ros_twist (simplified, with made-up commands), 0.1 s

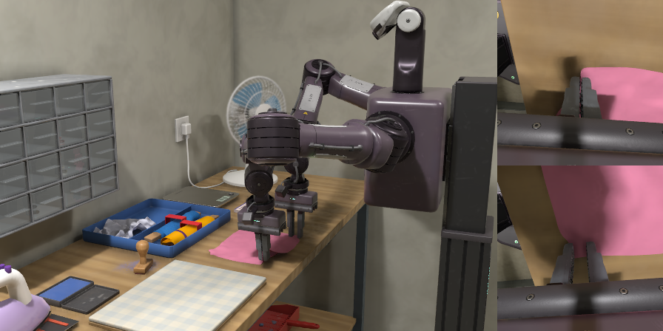R 336 5 833, 0 0 -100, 100 -6 0, 15. L 351 205 841, -1 -14 -99, 100 -4 0, 2. Base. Camera -156 1450 1405, 39 -89 -24, -92 -40 -1

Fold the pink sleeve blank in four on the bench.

right_twist: {linear: {x: 0.002, y: -0.008, z: 0.010}, angular: {x: 0.00, y: 0.00, z: 0.00}}
right_gripper: {position: 0.009}
left_twist: {linear: {x: 0.000, y: 0.000, z: 0.000}, angular: {x: 0.00, y: 0.00, z: 0.00}}
left_gripper: {position: 0.003}
cmd_vel: {linear: {x: 0.000, y: 0.000}, angular: {z: 0.00}}
